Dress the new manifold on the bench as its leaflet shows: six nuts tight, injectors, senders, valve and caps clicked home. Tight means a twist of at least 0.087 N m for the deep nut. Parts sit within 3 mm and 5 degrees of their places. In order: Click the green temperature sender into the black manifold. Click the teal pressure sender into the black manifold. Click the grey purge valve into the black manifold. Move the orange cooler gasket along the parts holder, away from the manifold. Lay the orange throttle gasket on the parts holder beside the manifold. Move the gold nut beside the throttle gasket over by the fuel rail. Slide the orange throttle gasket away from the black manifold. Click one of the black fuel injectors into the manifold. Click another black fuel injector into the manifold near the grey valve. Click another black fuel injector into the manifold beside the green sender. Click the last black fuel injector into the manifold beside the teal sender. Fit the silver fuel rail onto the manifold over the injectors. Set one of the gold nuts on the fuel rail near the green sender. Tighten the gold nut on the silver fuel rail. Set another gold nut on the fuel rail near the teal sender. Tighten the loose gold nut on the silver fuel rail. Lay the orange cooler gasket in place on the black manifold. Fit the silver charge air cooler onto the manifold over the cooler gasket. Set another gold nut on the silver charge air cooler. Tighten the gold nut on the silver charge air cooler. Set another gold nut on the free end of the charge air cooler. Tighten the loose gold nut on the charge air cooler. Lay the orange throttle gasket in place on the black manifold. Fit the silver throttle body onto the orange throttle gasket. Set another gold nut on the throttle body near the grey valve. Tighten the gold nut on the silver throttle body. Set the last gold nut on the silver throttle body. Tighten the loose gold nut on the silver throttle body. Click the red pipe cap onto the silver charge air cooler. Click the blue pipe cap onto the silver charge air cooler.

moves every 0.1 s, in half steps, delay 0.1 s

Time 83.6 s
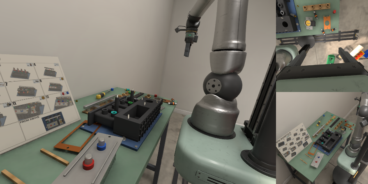C515 R577496473500600500539500592110e572426383

hold
R490508506
R474522514
R451542525503500507500
R430560537507500516460
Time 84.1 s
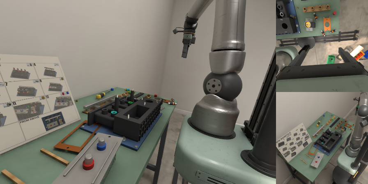C515 R573499475499600500539500592110e571426385

R416570542510500521460
R413574545513500526460
R413574545514500528460
R415572546512502527460
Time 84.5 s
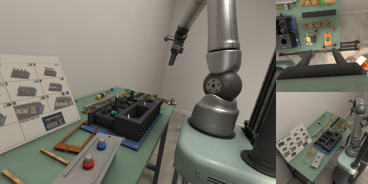C515 R555514484483598507539500592054e565429393

R413574545512502527488
R413574545514500528500
R416574544514500528500
R416576544512500527500
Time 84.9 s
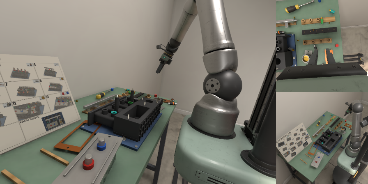C515 R536530494464592516540500592026e560433403

R416576544512500527500
R418574544514502530500
R420574543514502530500
R421576541514500528500e495556575
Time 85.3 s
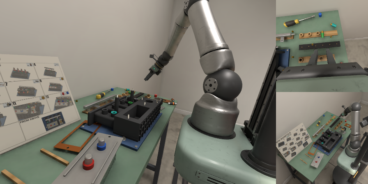C515 R518547503446580524540500591026e557442417

R423578540513500526500
R428580537511502523500
R444568530508502516500
R462552520504500509500
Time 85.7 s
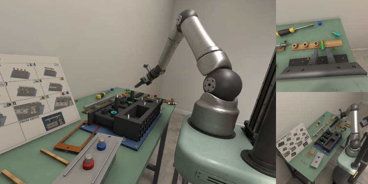C515 R502564511433568530541500591026e556455434

R481530510
R493512504
R498500501502500500500
hold
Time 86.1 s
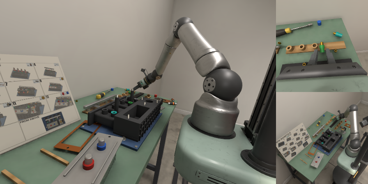C515 R498570514431566530541500591026e554462439

hold
R498506501
R491518504501498502500
R486528505501496502500
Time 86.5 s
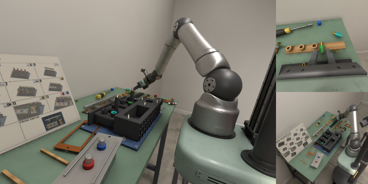C515 R498571514431565531541500591026e554463440

R488532506
R488528506
R488524506
R493516503
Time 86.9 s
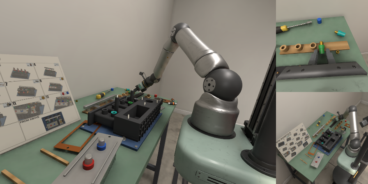C515 R495577515430564530539500592026e553468443

hold
R500500500
R500500500500500502473
hold
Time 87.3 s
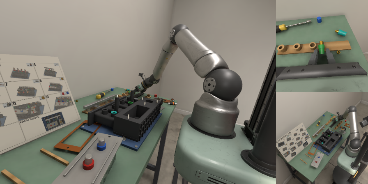C515 R494579515430564530539500592024e553470444

R500500500
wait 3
R500474500
R499444496
R500412484
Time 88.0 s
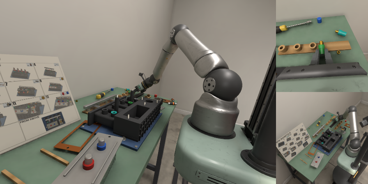C515 R494577515429564530539500592017e553469443

R499396471500500498500
R498392454500500492500
R496400439496500483500
R497416432493498468500
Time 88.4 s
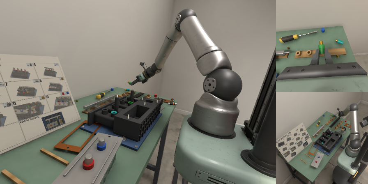C515 R494555509431566530539499592017e554453430

R502430429491498453500
R505438425490500444500
R506444421489500442500
R507448415487500440500
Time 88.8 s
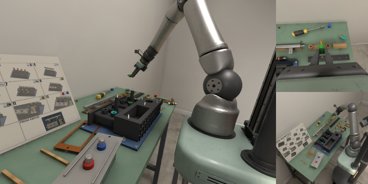C515 R494539493454585525537493593017e547439407

R508452403484498435500
R509454389482498428500
R509458381480498426500e444512440
R508466377478498427500e440522451
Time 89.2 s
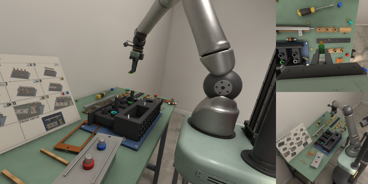C515 R496528472498599514531487594017e537436390

R507480372476500427500
R508492370474500426500
R503508371472500428500
R502522375471500432500
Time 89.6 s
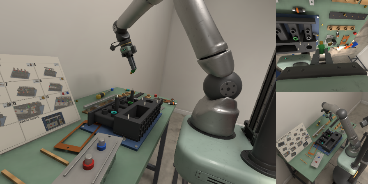C515 R498523445549587499523489597017e524441381

R502544387473500438500
R500564402477502449500
R497588423485502468500e435564481
R496596446e450552484
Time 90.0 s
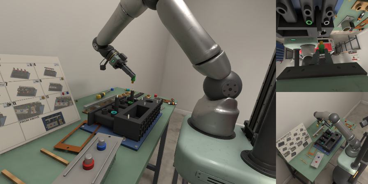C515 R498531420582555485520497598017e508454376

R499582469e467538492
R501558488
R499528498
R500508500500500500500
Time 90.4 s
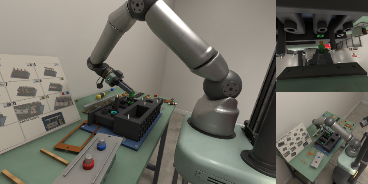C515 R498549413585550483520499598017e500463374

R500500500
hold
R500500500
R500508500
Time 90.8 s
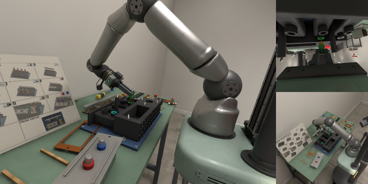C515 R498550412585550483520499598017e499464374

R500516502
R498518501
R500518500
R502520499
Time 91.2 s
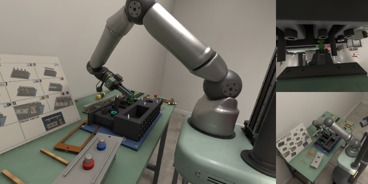C515 R498553413585550483520499598017e498465375

R502520499
R504518499
R504520499
R504520499
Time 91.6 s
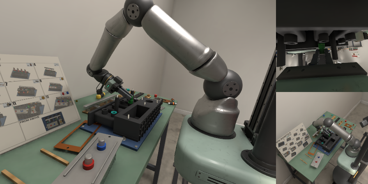C515 R498556412585549483520499598016e497467375

R504516499
R502506500
R500496500
hold
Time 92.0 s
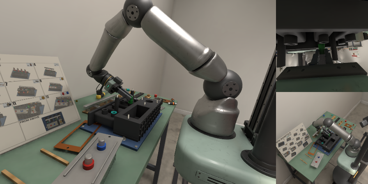C515 R498556413586549483520499598016e497468375

R498494500
hold
hold
R500494500500502498510
R500494500500502498507
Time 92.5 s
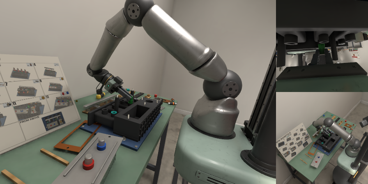C515 R498556413585550483520499598016e497467375

hold
hold
hold
R500502500
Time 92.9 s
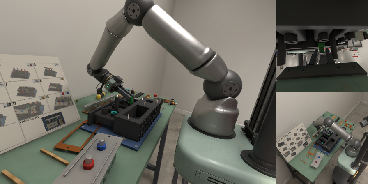C515 R498555413585550483521499598023e497467375

hold
hold
R498498501
R482486506
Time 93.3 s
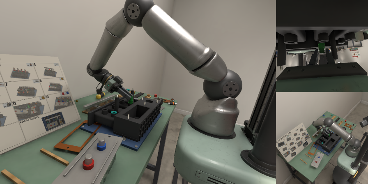C515 R498555413585550482521499598023e497467375

R465470510
R451448517
R444432522
R452438520
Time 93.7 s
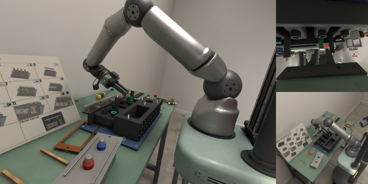C515 R491548415585550483521499598023e497467377

R468456515
R486478509
R495494503
hold
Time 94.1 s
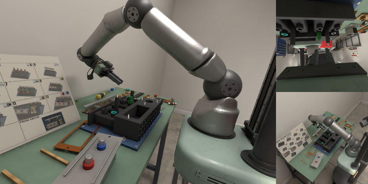C515 R483539418585550483521499598023e497468379

hold
hold
B500494500
B500483500
B500471500
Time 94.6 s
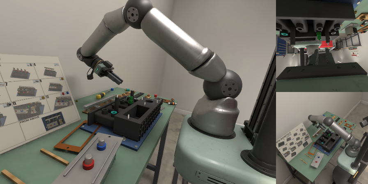C515 R483539419585550483521499598023e497468380

B500461500
B500452500
B500444500
B500439500
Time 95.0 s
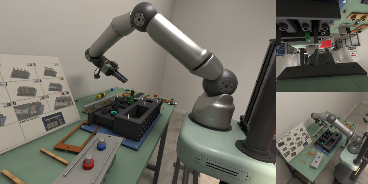C515 R490539433585550483521499598023e504468395

B500437500
B500436500
B500437500
B500440500
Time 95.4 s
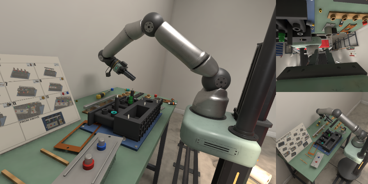C515 R501539459585550483521499598023e515468420

B500446500
B500454500
B500463500
B500474500
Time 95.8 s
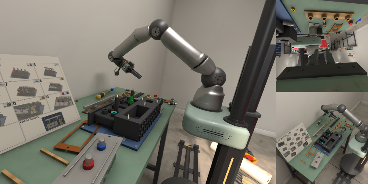C515 R510539482585550482521499598023e524468443

B500485500
hold
hold
hold
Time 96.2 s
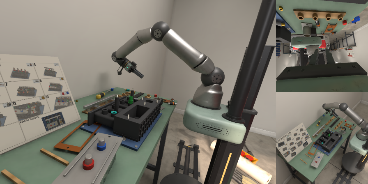C515 R513539489585550482521499598023e527468450

hold
hold
hold
R497506522497500505500
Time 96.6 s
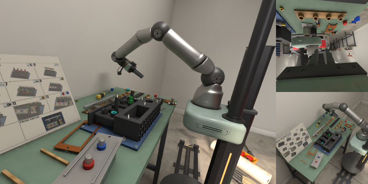C515 R513539488585550483521499598023e527468449

R493514548490502516500
R488522567477502538500
R485528573464500559506
R480530577460498575500
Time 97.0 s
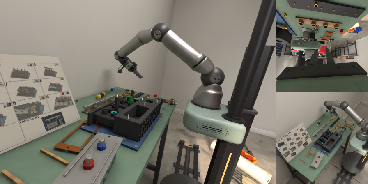C515 R511542499573563475520515597023e529468457

R475534580462496584500
R471534580469492587500
R471534581477490589500
R469532581485488591500e565488575
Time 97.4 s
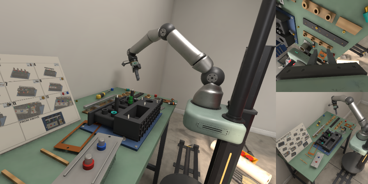C515 R506549516527586457495546589029e541463477

R469532581491488592500e567498575
R465536580499490592500e570508578
R465540580505492592500e571522582
R465542570512494587500e566534579
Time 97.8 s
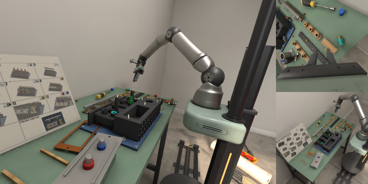C515 R499557534471583452458534584029e556463494

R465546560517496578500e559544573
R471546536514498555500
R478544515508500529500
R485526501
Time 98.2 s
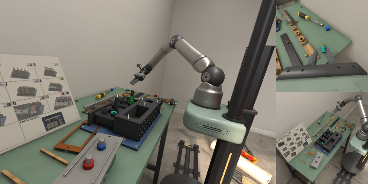C515 R492566545436565458446502584029e567471509

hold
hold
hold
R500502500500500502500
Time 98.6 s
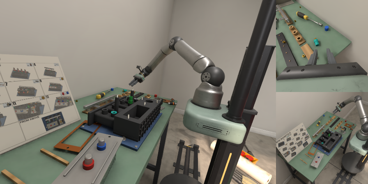C515 R491568545435563459447500585029e568474511

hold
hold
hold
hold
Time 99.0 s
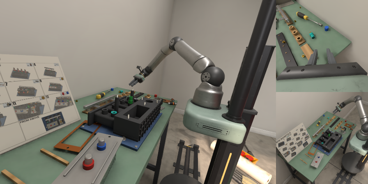C515 R491569545434563458447500585029e568474511

R491492488500496498500
R480486473500488498500
R466486453500474500500
R456492441500460500500
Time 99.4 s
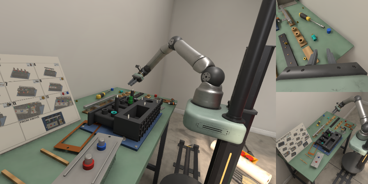C515 R488567541438563454441500581029e566474510

R454502434498454501500
R459514437498458501500
R471520456498470501500
R482518473498484501500
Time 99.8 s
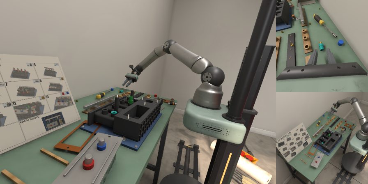C515 R479568528454562437419500558029e557481509

R492512490500494502500
hold
R500500500500500500500
hold
R500502500
R497512495
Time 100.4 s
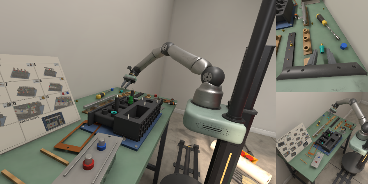C515 R477570526457562434416500554029e554485509

R494522488500498500500
R491528486
R491530488
R494526490
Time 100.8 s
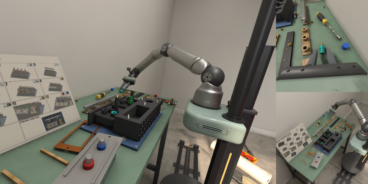C515 R476574524458562433416500554029e553487509

R496520491
R497512493
hold
hold
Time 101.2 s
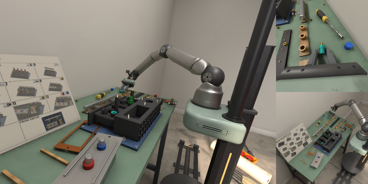C515 R475579522458562434416500554029e552489509

R500500500500500500470
hold
hold
hold
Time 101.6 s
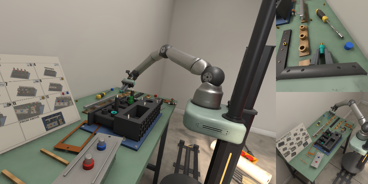C515 R475579522458562434416500554017e552490509

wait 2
R500474500e498482489
R499442494
R499410477
R501392461
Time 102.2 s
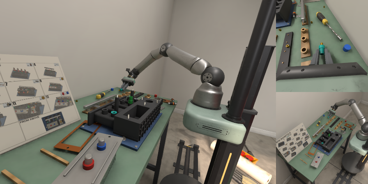C515 R475573521458562434416500554017e552485507

R502390441499500498500
R501396426499500496500
R501408416499502485500
R504418411501504471500
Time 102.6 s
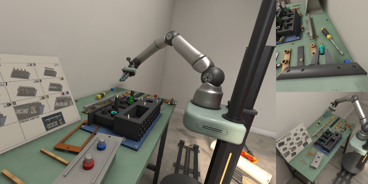C515 R475550509458562434416501554017e557465497

R506426403502508457500
R507434399504510449500
R507442393506512446500e489450405
R507446391508516447500
